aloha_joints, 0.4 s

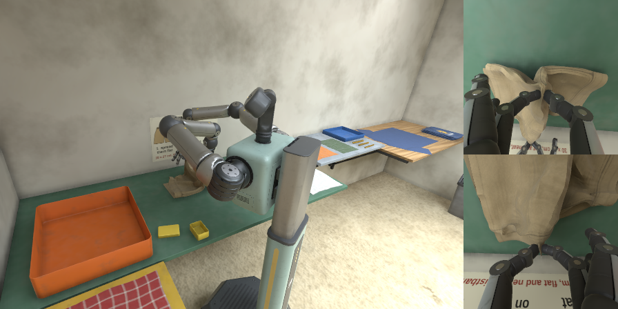R joints 108 24 -119 67 -73 19 60, 679 -235 113, 9 -2 -100, 29 96 1, 1, tips 0 -11 143, 23 78 145, 0 8 144, -23 85 143. L joints 109 -7 -103 99 -71 2 85, 454 -135 111, 23 -8 -97, 36 93 0, 0, tips 0 12 143, 23 -88 140, 0 -6 144, -23 -78 145. Torso joints 666. Base. Camera -324 871 830, 47 -78 -42, -84 -54 7
[1.911, -0.118, -1.801, 1.724, -1.234, 0.043, 1.486, 0.00, 0.000, 0.012, 0.143, 0.023, -0.088, 0.140, 0.000, -0.006, 0.144, -0.023, -0.078, 0.145, 1.884, 0.412, -2.082, 1.167, -1.268, 0.328, 1.053, 0.00, 0.000, -0.011, 0.143, 0.023, 0.078, 0.145, 0.000, 0.008, 0.144, -0.023, 0.085, 0.143, 0.666, 0.000, 0.000, 0.000]

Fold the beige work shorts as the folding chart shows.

[1.923, -0.084, -1.794, 1.744, -1.241, 0.055, 1.467, 0.00, 0.000, -0.007, 0.133, 0.023, -0.089, 0.141, 0.000, 0.022, 0.126, -0.023, -0.078, 0.145, 1.891, 0.386, -2.072, 1.156, -1.282, 0.322, 1.078, 0.00, 0.000, 0.008, 0.134, 0.023, 0.078, 0.145, 0.000, -0.021, 0.127, -0.023, 0.089, 0.140, 0.666, 0.000, 0.000, 0.000]
